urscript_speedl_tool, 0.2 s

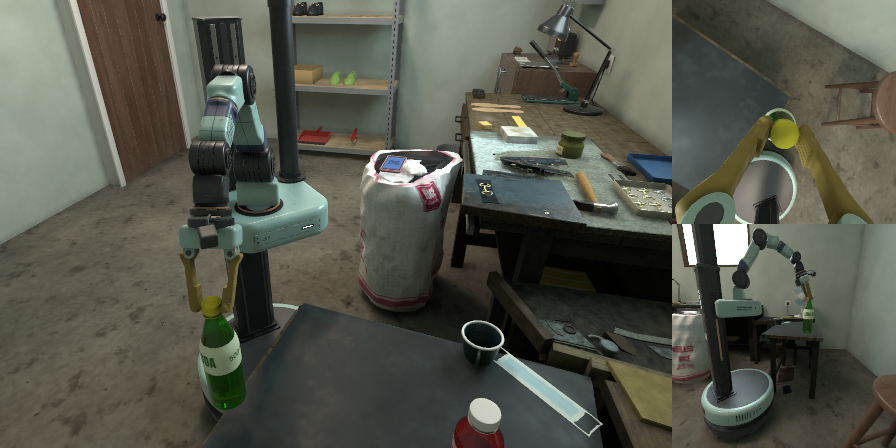R -195 423 503, -2 92 -40, -100 -1 3, 30. Camera 1167, 0 49 87, 100 0 0

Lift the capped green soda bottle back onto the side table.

speedl(in_tool([0.045, -0.237, 0.024, 0.21, 0.01, -0.49]), a=5)
rq_move(203)
